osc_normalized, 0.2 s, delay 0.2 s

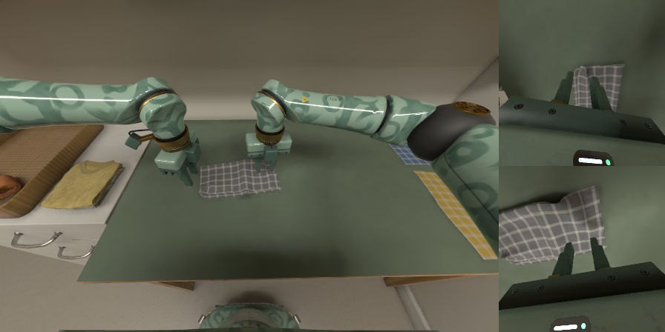R 515 -47 861, -1 1 -100, 14 -99 -1, 30. L 466 160 885, -1 -1 -100, 99 -15 -1, 30. Base. Head 0 50. Camera 194 0 1253, 64 0 -77, 0 -100 0

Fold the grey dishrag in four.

[0.034, 0.020, 0.024, 0.000, 0.000, 0.000, 0.45, 0.000, 0.000, 0.000, 0.000, 0.000, 0.000, 0.45, 0.000, 0.000, 0.000, 0.000, 0.000]
